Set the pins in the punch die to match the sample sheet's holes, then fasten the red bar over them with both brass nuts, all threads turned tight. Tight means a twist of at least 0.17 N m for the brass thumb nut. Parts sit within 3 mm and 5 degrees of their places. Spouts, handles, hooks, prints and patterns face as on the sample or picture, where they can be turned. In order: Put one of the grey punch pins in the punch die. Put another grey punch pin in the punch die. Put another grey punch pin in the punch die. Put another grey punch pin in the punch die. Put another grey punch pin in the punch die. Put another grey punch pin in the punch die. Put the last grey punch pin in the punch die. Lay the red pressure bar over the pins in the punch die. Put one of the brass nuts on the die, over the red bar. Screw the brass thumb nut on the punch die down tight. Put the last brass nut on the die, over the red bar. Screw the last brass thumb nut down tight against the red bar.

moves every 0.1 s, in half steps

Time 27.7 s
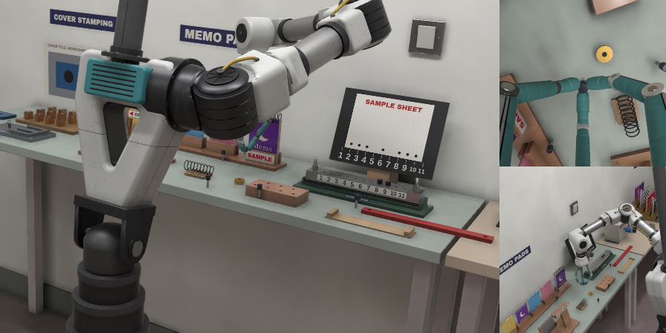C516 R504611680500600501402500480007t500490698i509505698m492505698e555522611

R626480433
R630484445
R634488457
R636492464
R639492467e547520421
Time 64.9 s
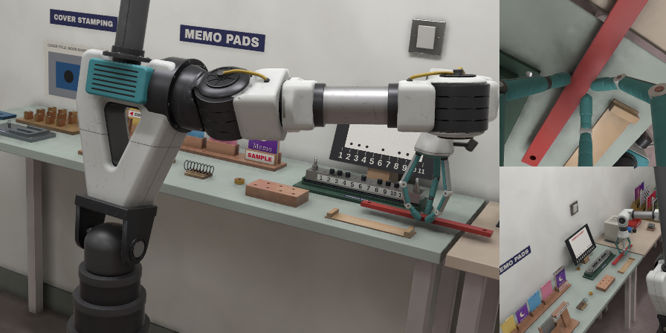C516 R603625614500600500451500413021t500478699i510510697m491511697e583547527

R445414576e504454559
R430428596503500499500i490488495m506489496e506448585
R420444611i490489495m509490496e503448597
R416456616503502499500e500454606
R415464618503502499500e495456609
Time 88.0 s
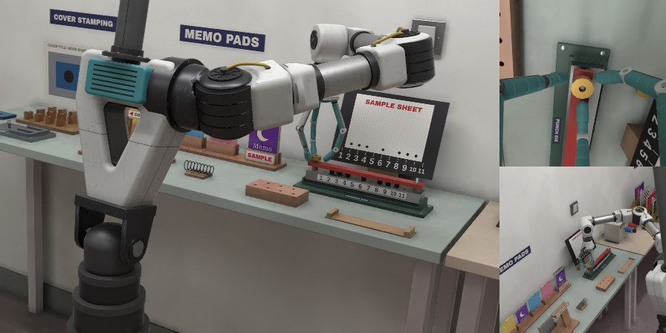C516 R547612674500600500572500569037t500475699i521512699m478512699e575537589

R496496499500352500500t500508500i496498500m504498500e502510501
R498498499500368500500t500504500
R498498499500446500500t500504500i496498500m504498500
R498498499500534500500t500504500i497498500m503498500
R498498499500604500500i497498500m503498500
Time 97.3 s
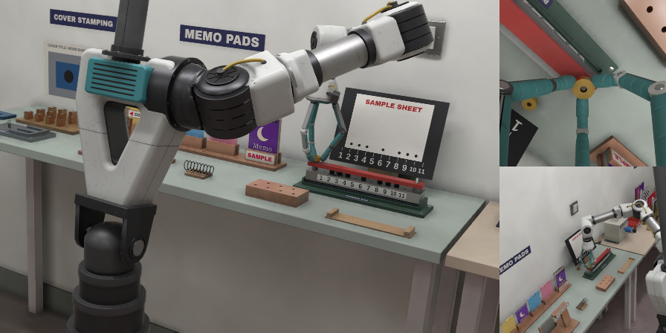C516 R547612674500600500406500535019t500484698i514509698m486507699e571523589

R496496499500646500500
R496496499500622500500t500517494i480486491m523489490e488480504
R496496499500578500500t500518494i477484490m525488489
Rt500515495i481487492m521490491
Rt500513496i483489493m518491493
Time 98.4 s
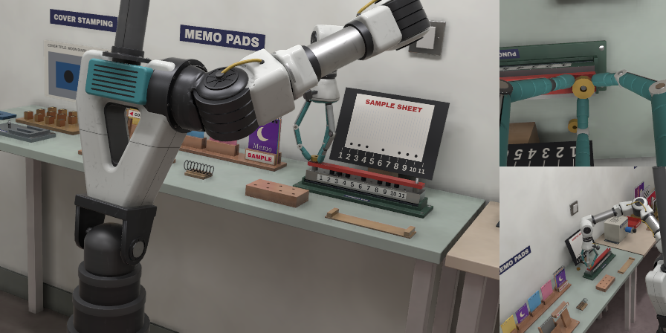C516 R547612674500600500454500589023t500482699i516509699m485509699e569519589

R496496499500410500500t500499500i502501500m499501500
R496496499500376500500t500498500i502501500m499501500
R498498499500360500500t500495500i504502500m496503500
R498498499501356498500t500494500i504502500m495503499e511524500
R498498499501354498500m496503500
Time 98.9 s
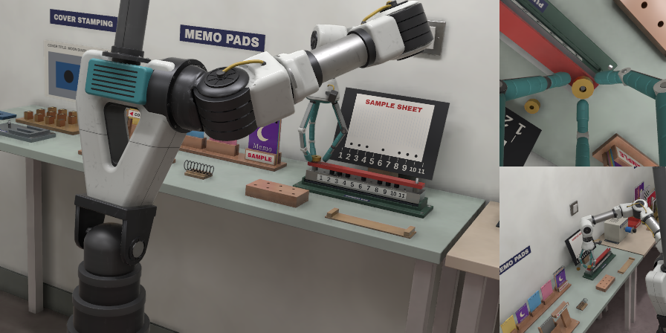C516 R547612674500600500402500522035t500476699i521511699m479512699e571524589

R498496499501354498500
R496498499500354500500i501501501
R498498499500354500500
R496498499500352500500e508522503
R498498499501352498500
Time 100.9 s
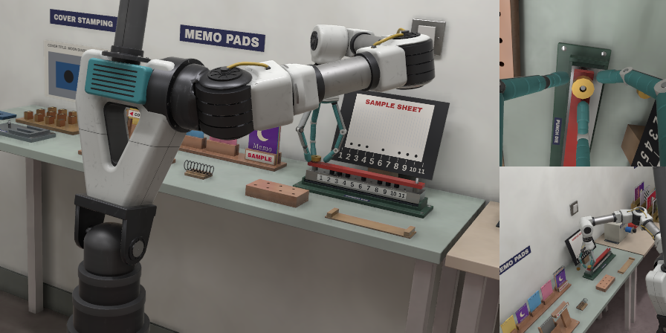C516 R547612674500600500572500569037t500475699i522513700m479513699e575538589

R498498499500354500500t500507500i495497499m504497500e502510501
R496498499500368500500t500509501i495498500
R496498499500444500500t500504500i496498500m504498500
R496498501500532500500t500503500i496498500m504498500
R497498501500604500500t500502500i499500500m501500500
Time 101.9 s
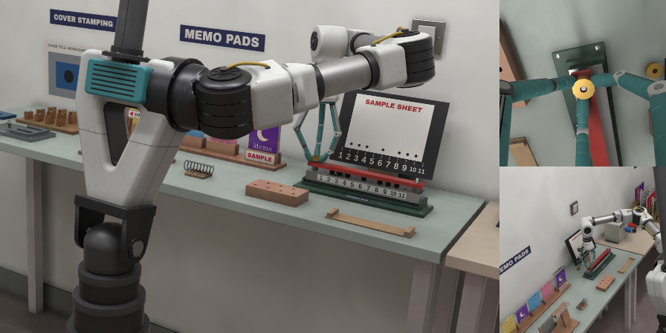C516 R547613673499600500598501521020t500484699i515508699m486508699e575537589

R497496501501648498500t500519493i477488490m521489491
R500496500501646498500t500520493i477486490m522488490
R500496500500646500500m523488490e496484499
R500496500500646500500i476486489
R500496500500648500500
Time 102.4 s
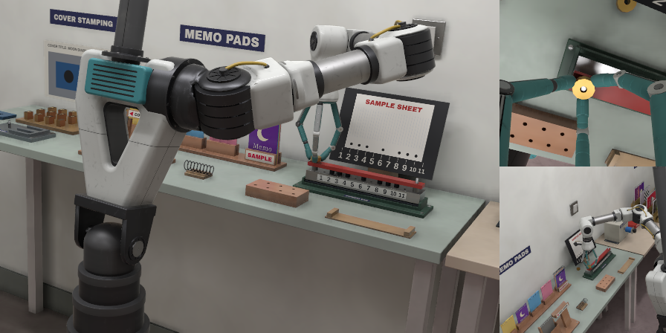C516 R546613674500600500569500427019t500485699i515508699m486508699e574534589

R500496500500648500500
R499496497500648500500
R499496497500646500500e496486499
R499496497500646500500
R499496497500646500500
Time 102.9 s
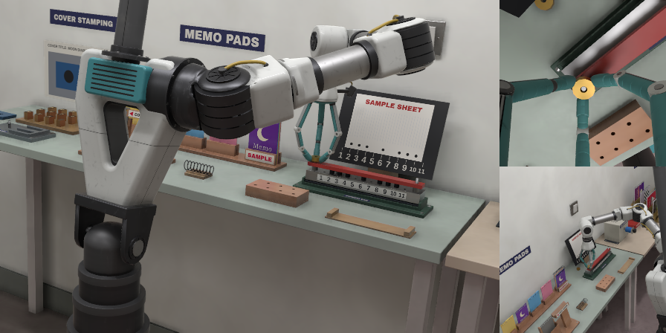C516 R547613674500600500473500404019t500485699i515509699m486508699e574531589

R499496497500648500500e494480500
R499496497498648499500
R497496497498648499500
R497496497500646500500
R497496497500646500500i477485489m523489490e491482501
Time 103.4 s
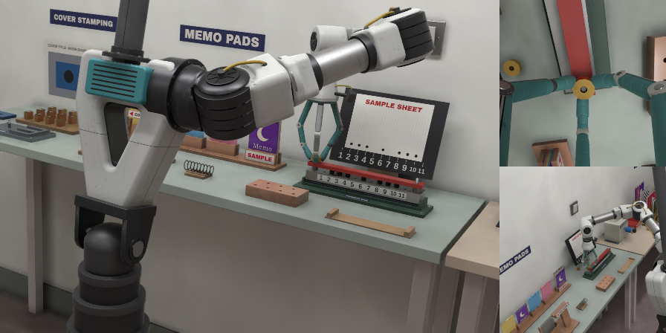C516 R547613674500600500403500474019t500485699i514509699m486508699e572527589

R497496497500646500500
R496496499500646500500
R496496499500648500500
R496496499500648500500e489476500
R494496498500640500500
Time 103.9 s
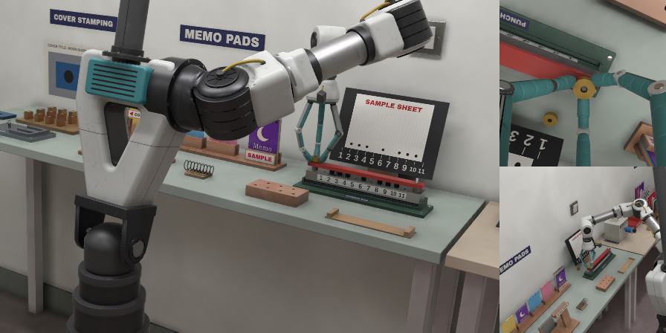C516 R547613674500600500428500570019t500485699i515508699m487509698e570522589

R496496499500600500500
R496496501500556500500i475486489
R496496501
hold
hold
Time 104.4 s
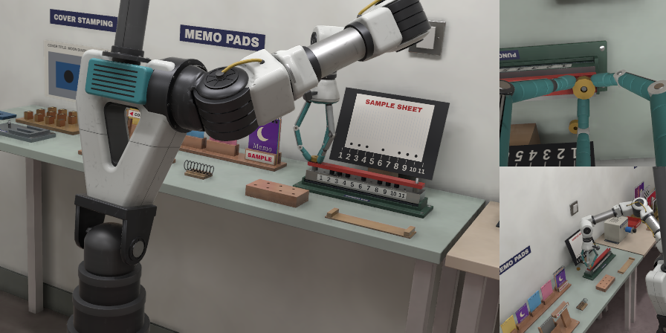C516 R547613673500600500456500590019t500485699i515508699m487509698e569520589

hold
Rt500510497i487493495m511494496
R496494501500492500500t500501500i500500501m500500501
R496494501500454500500t500499500i501500500m499501500
R496496499500410500500t500499500i501501500m499501500
R496496499500374500500t500499499i502501499m499501499
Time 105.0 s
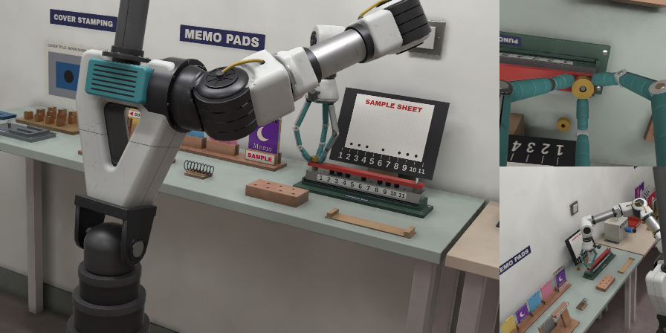C516 R547612674500600500432500574025t500482699i517509699m484510699e569521589

R498498499500358500500t500498499m499502499e514526497
R498498499500354500500t500493500i505503500m496503500
R498498499500354500500t500493501m495502501
R496498499500354500500t500496501
R498498499500354500500
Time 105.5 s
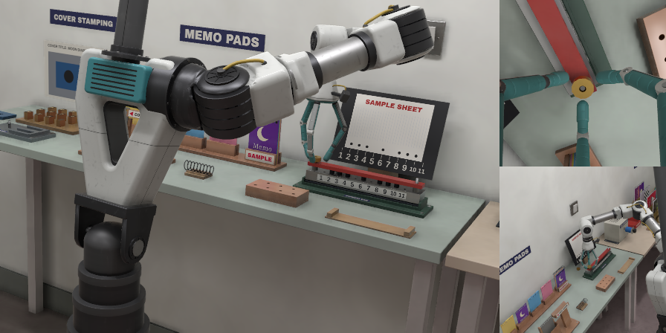C516 R547613674500600500402500481037t500475700i522512699m479512699e572526589

R498498499501354498500m499501500e508522501
R498498499501352498500i500500501
R496498499500352500500
R496498499500352500500
R498498499500354500500e508520496
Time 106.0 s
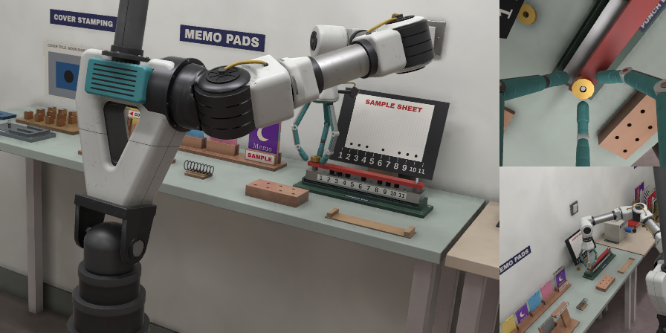C516 R547613674500600500467500406038t500475700i522512700m478513699e573530589

R498498499500354500500
R498496499500354500500
R498498499500354500500
R496498499500352500500e507520498
R496498499502352501500
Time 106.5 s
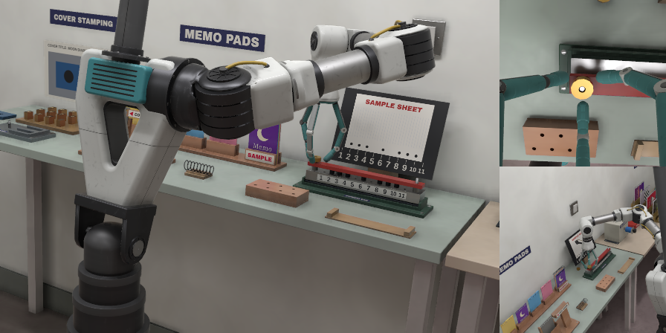C516 R547613674500600500564500423038t500475700i522512700m478513699e574534589

R496498499500352500500
R498498499500354500500e504516499
R498498499500354500500
R496498499500354500500
R496498499500354500500e503512499
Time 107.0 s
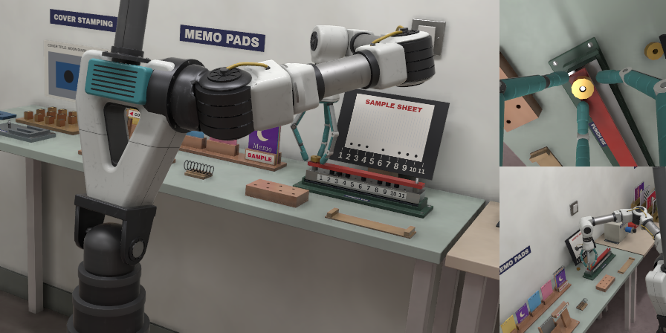C516 R547613674500600500599500515038t500475700i522512700m478513699e575537589

R498498499500352500500
R498496499500352500500
R496498499500352500500t500503500i497498500m502498500
R498500499500354500500t500505500i495497500m504497500
R498498499500368500500t500505500i495497500e503510499
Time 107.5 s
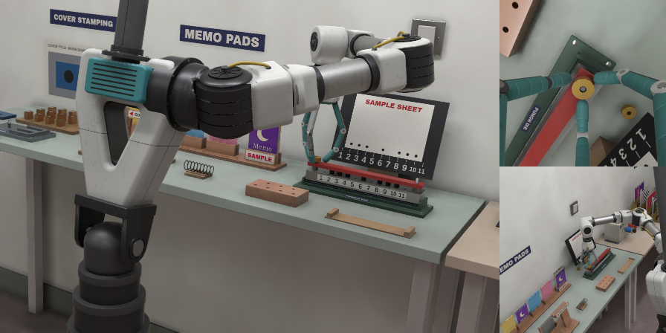C516 R547613674500600500538500593030t500479700i518510700m481511699e576540589

R498496499500444500500t500505500i495497500m504498500
R496496499500530500500t500505500i496498500m504498500
R496498501500600500500t500501500i498499499m501500500
R496498499501630498500t500506498i491495497m507496498
R498498499501640498500t500510496i485492494m512493495e498488499
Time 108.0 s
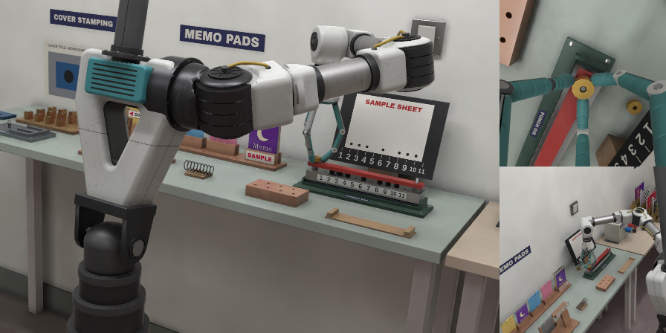C516 R547613673500600500565500576022t500483699i515508700m485509699e576539589

R498498499501642498500t500512495i483491493m514492494
R497496501500642500500t500513496i481490493m515491494
R498496499500642500500t500513496
R498496499502642501500m515493495e499490497
R498496499500642500500i482490493
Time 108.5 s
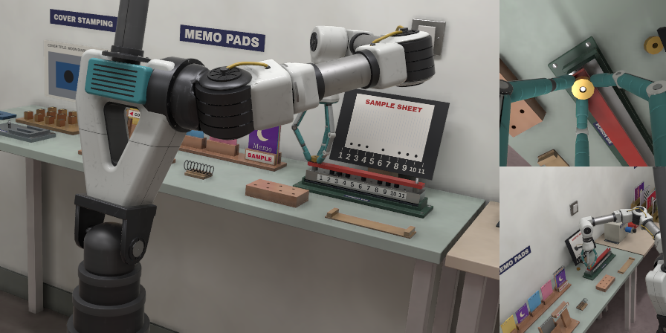C516 R547613674500600500600500497020t500483699i514508699m485507698e575537589

R498496499500642500500
R498496499500642500500t500514495i481489492m517492493
R498496499500642500500t500513496i482490493m516493494e497484497
R498496499500642500500t500515495i480489492m518492493
R498496499500642500500t500517494i477487490m521490492
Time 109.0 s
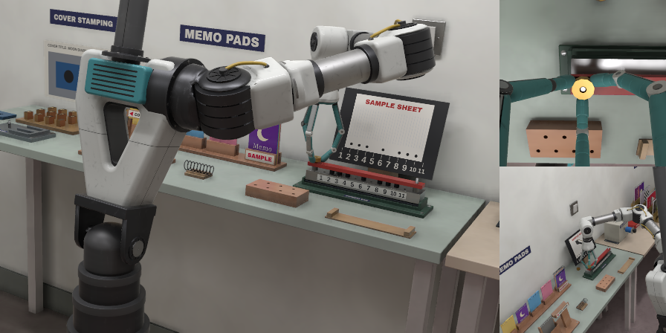C516 R547613674500600500543500409020t500484698i515508699m486508698e574533589

R498496499500644500500t500519493i475486489m523488490
R498496499500644500500
R498496499500642500500i475485489e496486501
R499496497500642500500t500518494m523489490
R499496497500642500500t500512496i483490493m516493494
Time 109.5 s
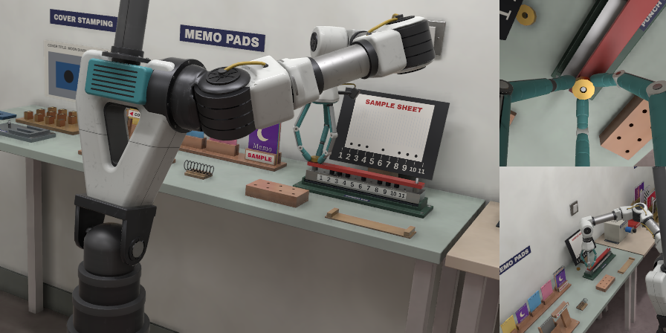C516 R547613674500600500447500415020t500484698i515508699m486508698e573530589

R499498497500642500500t500513496i481489492m517492493e493480502
R499498497500642500500t500515495i478488491m520491492
R496498499500642500500t500517494i476486490m522489491
R496498499500642500500t500518494i475485489m524488490
R496496499500642500500
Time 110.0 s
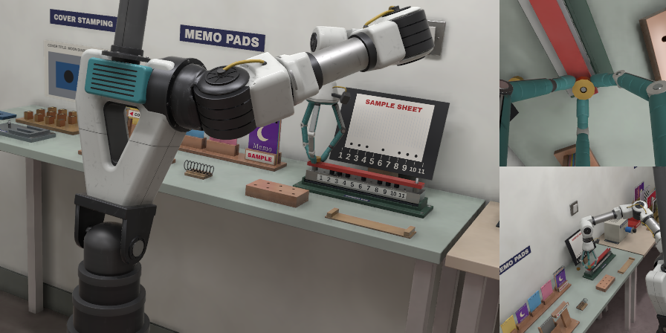C516 R547613674500600500400500499019t500484698i515508699m486508698e572526589

R496496499500642500500t500511497i482490493m516493494e490482505
R496496499500642500500m515493494
R496496499500636500500
R496496499500598500500t500512496m514492494
R496498499500556500500i480493493
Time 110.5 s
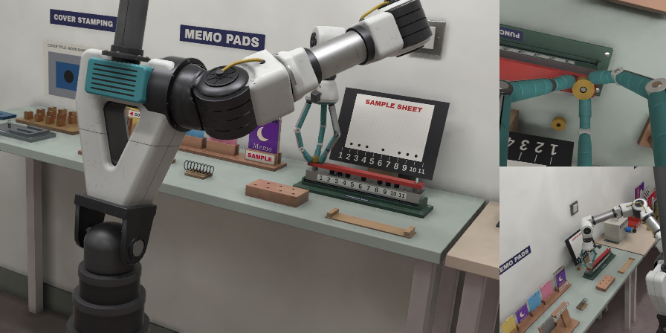C516 R547613674500600500436500577020t500484698i517504699m488511698e570522589

Rt500513495i477495492m514487493
Rt500515495i473496491m516484492
Rt500517495i470496490m518481491
Rt500517494i469496489m519480490
R497496501t500509497i485497495m510490496
Rt500499500i501500500m500501500
R497494501m499501500
R496494499t500499500i501501500m498501500
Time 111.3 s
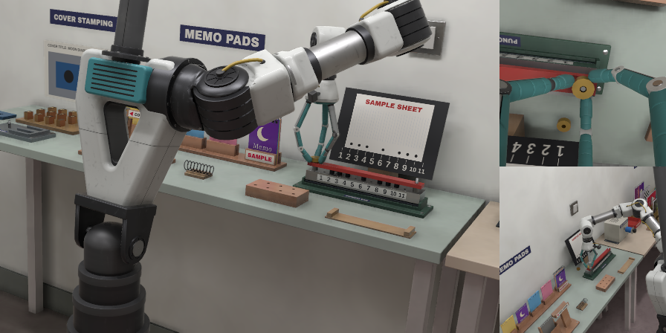C516 R547613674500600500440500580024t500482698i518504699m487512699e570522589

Rt500499500i501501500m498501500
Rt500498500i502502500m497501500
R498498499500478500500t500492500i506506500m493502500
R498498499500440500500i505507500m493501500e504510499
R498498499500404500500t500495501i503506500m494500501
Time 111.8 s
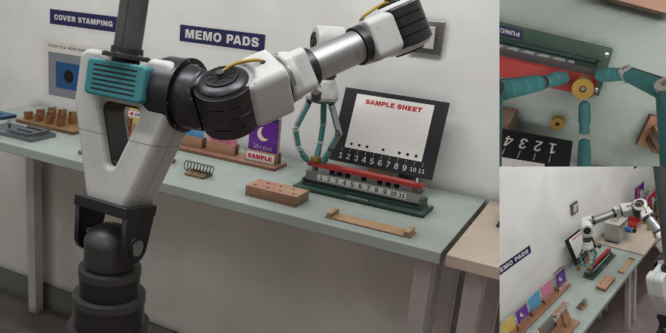C516 R547613674500600500427500568039t500474699i524511699m479514699e570522589

R498498499500382500500t500498501i500504500
R496498499500374500500
R499500497500372500500m499500500
R498498499500372500500e508520501
R498498499501372498500
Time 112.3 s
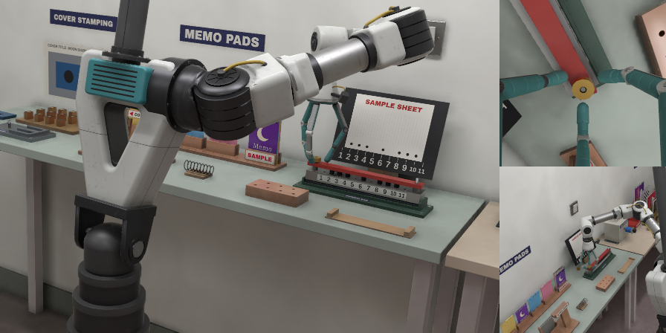C516 R547613674500600500401500487041t500473699i523513699m477514699e572526589

R496498499501370498500
R496498499501370498500
R498498499500370500500
R498498499500372500500e506518502
R498498499500394500500
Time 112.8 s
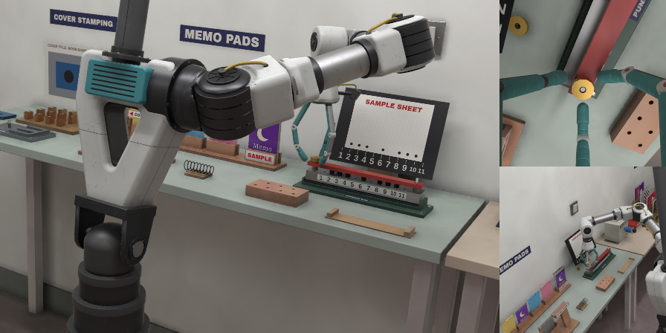C516 R547613674500600500449500414041t500473699i523513699m476514699e573530589

R496498499500432500500
R496498499
hold
Rt500506500i496497500m505497500
Rt500511500i491495500m509494500
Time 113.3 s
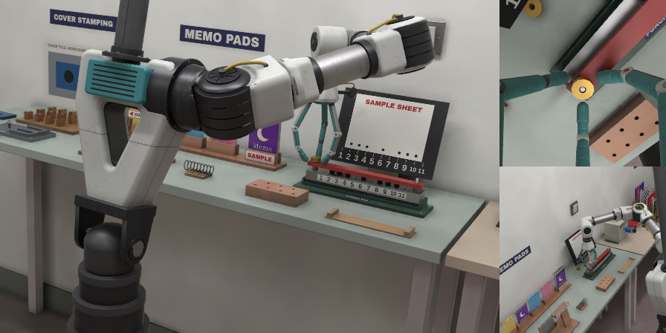C516 R547613674500600500469500405035t500477700i521512699m479512699e573530589

Rt500501500i499499500m501499500
Rt500507498i491495497m509495497
Rt500508498i491495497m510494497
Rt500510498i489494497m511494497
Ri490494497m510494497
Rt500508497i489493496m511493496
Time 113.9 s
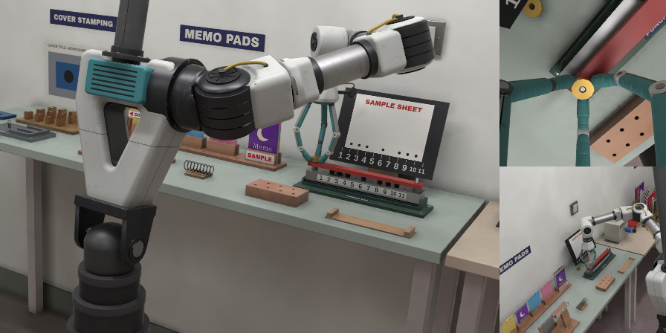C516 R547613674500600500468500405021t500483699i515508698m485509698e573530589

Rt500510497i487493496m513492496
Rt500511497i486492496m514491495
Rt500512496i485491495m515490494
Rt500513496i484490494m516489494
Rt500514495i482490493m518489493
Rt500515495i481489492m519488492
R498498499501514498500t500516494i480488491m520487491
R498498499501540498500t500517494i478487491m521486491
R498498499500566500500t500518494i477486490m522485490
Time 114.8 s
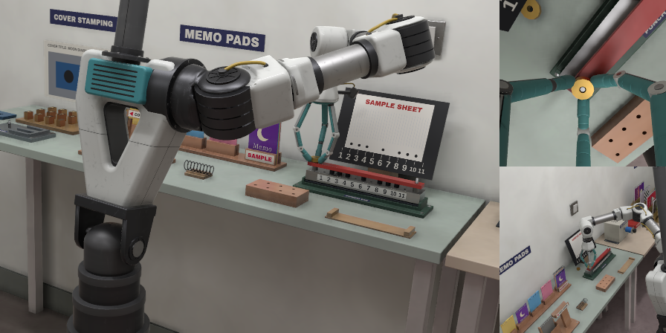C516 R547613674500600500462500408020t500484698i514508698m486509698e573530589

R498498499500582500500t500519493i476486489m524484489
R498498499500572500500t500520493i475485489m525483489
R498498499500548500500i474484488m526482488
Rt500522492i472483487m527481487
hold
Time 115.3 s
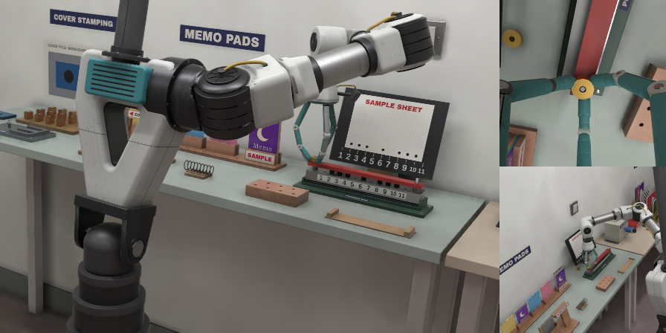C516 R547613674500600500427500431019t500484698i514507698m487510698e573529589

hold
Ri471485487m525479487
R498496499501506498500
R498496499501544498500
R498496499500588500500e495486502
